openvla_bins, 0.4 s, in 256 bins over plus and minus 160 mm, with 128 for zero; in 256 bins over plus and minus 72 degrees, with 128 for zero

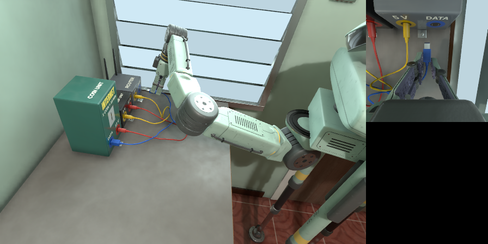R -113 -145 968, -36 68 64, 12 -64 76, 16. Base. Camera 597, 8 -75 -65

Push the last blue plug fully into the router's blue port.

117 124 139 128 129 129 0 128 128 128
